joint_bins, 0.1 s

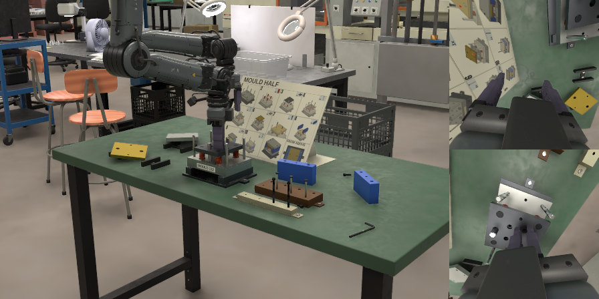R joints -9 9 -44 92 0 -79 63, 256 -35 112, 0 0 -100, -31 -95 0, 14. L joints -17 2 1 104 -54 -87 -17, 300 200 170, 0 0 -100, -94 -34 1, 80. Torso joints 766. Base. Camera 116 -1790 622, 9 95 -29, 100 -9 -2

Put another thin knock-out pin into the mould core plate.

127 129 128 133 128 124 128 38 128 128 128 128 128 128 128 218 128 128 128 128
